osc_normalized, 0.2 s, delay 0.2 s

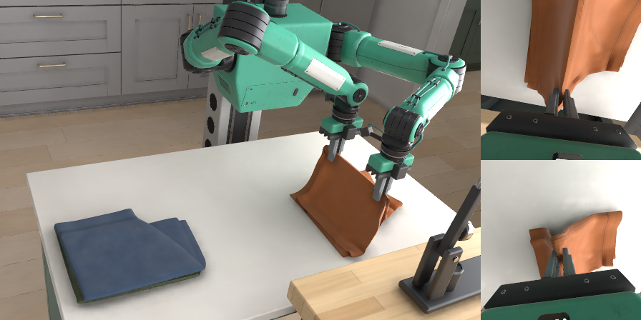R 450 23 138, 1 0 -100, -5 100 0, 9. L 645 31 137, 0 0 -100, -4 100 0, 10. Base. Camera 1428 -873 885, -73 44 -53, 45 89 12

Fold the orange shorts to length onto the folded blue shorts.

[-0.002, 0.001, 0.076, 0.000, 0.000, 0.000, 0.89, 0.000, 0.000, 0.074, 0.000, 0.000, 0.000, 0.91, 0.000, 0.000, 0.000]
